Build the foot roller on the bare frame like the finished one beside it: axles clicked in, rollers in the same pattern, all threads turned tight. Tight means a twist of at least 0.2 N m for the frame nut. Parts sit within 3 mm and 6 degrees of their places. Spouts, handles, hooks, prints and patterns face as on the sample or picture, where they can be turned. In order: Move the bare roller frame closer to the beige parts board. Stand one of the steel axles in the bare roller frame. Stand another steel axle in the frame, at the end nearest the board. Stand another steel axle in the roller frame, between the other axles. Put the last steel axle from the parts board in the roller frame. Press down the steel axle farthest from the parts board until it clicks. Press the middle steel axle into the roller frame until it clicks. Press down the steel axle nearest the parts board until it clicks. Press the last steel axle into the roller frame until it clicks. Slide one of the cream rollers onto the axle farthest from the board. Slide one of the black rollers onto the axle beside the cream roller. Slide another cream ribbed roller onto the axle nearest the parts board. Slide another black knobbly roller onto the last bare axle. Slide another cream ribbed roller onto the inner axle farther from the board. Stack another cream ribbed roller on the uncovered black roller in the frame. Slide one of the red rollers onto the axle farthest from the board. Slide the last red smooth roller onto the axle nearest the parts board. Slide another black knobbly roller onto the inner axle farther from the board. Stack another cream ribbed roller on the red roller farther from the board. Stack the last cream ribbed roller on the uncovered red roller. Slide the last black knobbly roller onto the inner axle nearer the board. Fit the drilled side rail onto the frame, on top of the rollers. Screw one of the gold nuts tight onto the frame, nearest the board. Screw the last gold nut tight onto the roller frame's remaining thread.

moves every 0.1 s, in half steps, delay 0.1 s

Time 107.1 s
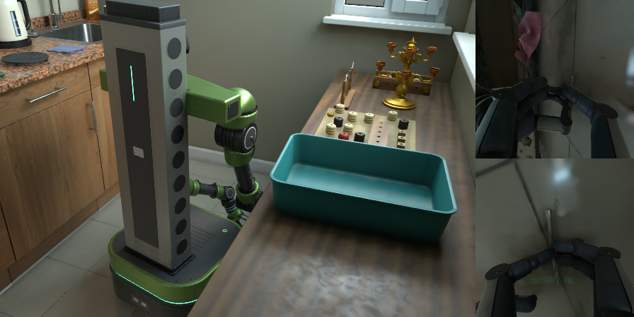C528 R546844689501600500585499447000t500491629i512508631m488508631e523742617 L531829682577542451464591522024t500521645i512480646m488480647e435744663

R500474500 L503500501
R500474500 L508502502
R500474500 L513504498
R500472500 L521508495
R500472500 L526510492
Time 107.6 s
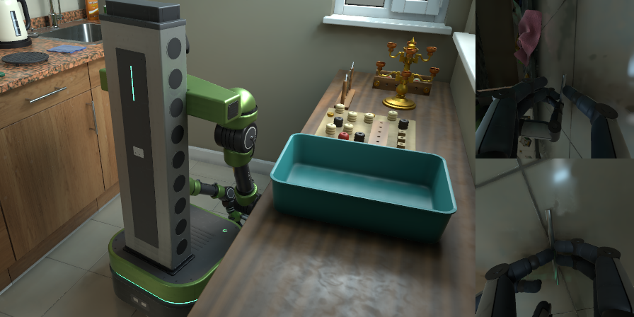C528 R546839689501600500585499447000t500491629i512508631m488508631e522743614 L532830683577542451464591522024t500521645i512480646m488480647e436744664

R500474500 L530514487
R500478500 L530514484
Ri500497498m500497498 L521510488
hold
hold
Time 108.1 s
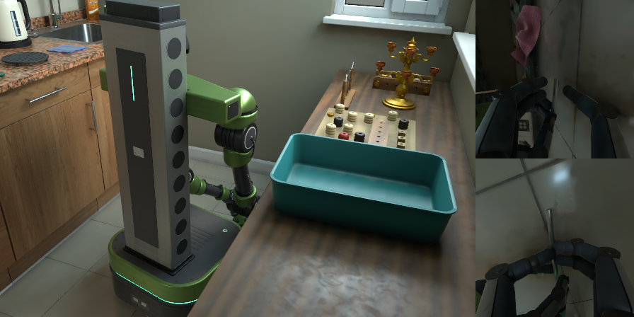C528 R546835689501600500585499447000t500491629i512508631m488508631e520744612 L538833680577542451464591522024t500521645i512480646m488480647e443741667

R500498500
hold
Lt500496500i500503500m500504500
Li500504500m500505500
Lt500495500m500505500
Lt500495500i500504500m500505500
Lt500495500i500504500m500505500
Lt500495500i500504500m500505500
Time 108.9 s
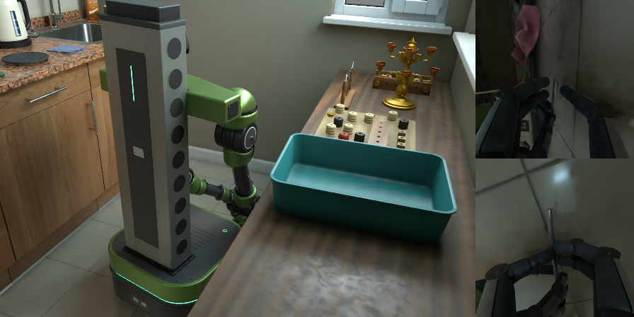C528 R546834689501600500585499447000t500491629i512508631m488508631e520744612 L538833680577542451464591522014t500516645i512484646m488485647e444741667

Lt500495500i500504500m500505500
Lt500495500i500504500m500505500
Lt500501500i500504500m500501500
Lt500498499i500501500m500502499
Lt500494497i500503498m500505497
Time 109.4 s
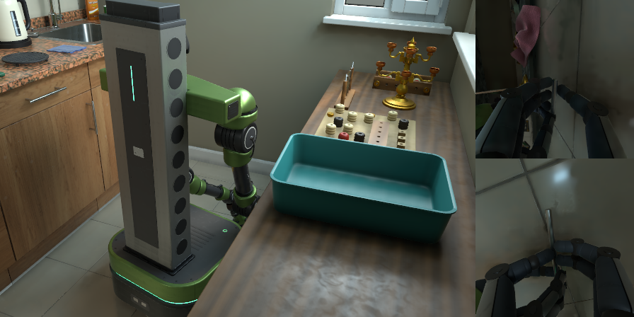C528 R546834689501600500585499447000t500491629i512508631m488508631e520744612 L538833680577542451464591522005t500511646i512489647m488490647e444741667

Lt500489495i500505497m500508496
Lt500488495i500507497m500509496
hold
Rt500501500m500497499 Lt500490496m500508497
hold
